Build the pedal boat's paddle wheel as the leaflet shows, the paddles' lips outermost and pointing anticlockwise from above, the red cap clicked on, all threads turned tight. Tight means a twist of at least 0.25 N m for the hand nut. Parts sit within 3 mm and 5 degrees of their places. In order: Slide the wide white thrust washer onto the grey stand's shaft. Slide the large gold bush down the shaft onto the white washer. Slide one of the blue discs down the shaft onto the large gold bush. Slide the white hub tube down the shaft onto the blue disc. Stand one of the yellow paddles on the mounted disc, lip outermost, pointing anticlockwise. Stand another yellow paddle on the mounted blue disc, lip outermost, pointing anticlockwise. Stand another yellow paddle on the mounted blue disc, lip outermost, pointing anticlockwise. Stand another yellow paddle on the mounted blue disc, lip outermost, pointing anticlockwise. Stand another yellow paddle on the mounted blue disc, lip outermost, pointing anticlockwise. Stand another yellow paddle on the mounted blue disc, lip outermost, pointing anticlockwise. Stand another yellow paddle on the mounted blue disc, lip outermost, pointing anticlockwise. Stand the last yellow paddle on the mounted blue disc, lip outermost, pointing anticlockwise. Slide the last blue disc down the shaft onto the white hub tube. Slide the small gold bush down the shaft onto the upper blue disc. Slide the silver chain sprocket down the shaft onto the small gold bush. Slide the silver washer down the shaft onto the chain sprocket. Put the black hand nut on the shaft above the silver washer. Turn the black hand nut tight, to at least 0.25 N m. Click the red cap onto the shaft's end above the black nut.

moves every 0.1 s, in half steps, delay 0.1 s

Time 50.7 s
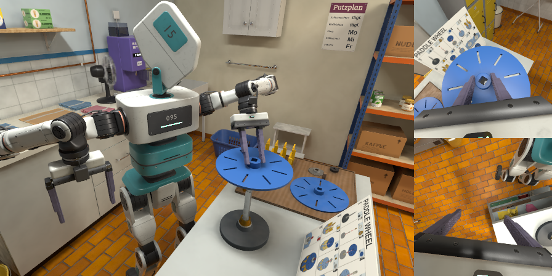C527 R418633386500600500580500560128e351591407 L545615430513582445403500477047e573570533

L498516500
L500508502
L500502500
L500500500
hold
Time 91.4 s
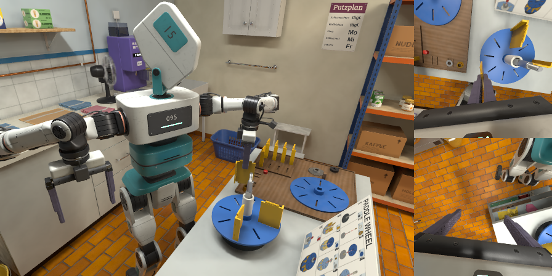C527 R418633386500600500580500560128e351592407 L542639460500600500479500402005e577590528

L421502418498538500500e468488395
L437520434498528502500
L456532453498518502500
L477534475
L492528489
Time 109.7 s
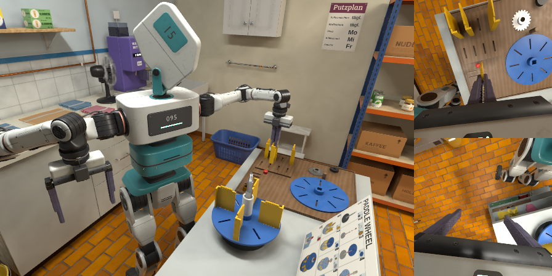C527 R418633386500600500580500560128e351592407 L589648526501600500584499446005e555597591

L417476408499516504500
L416478410499516504500
L414480411498518502500
Re500500502 L410480413498518502500e549480409
L410482415500516502500e543474399
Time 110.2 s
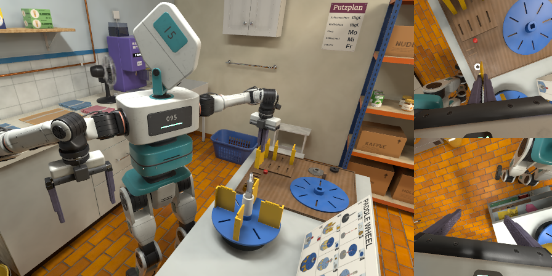C527 R418633386500600500580500560128e351592407 L566641502501600500575500434005e568595573

L408484417500516502500e536470390
L404486418498516502500e527474381
L405486420498516502500
L405488420498516502500
L403490422498516502500
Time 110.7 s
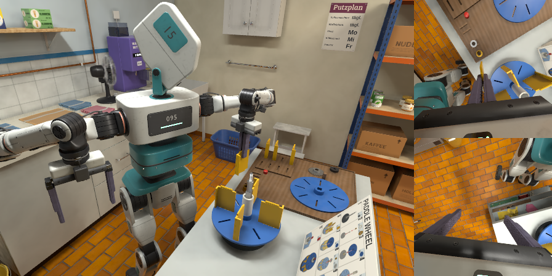C527 R418633386500600500580500560128e351592407 L541637479501600501564500423005e577588542

L401492424498516502500e479474372
L401494424498516500500e467472375
L403494422498516500500e456474379
L404494418498516502500e444480384
L412496415500516502500e438486393
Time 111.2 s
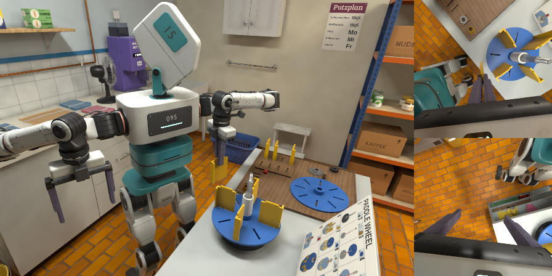C527 R418632386500600500580500560128e351592407 L515635459501600501552500414005e570581506

L429500408498514502500
L455502407496514501500
L501506419498514500500
L546512433498512500500
L584516449498512502500
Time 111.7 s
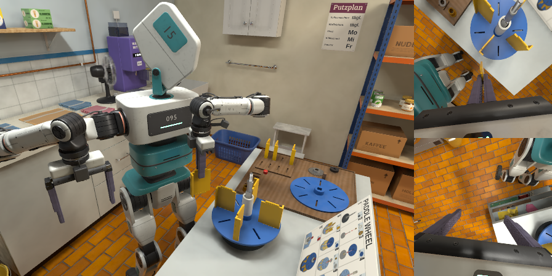C527 R418633386500600500580500560128e351592407 L500635436501600501539501408005e555580484

L603520458498514500500e530518528
L591528470498510500500e525516525
L566534479498504498500
L537534487
L516528496
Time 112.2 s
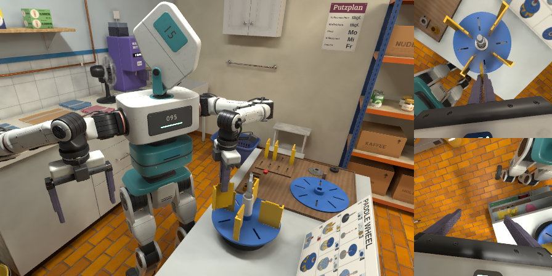C527 R418633386500600500580500560128e351592407 L521641425500600500531501405005e561585488

L504520499
L500512500
hold
hold
L500500500
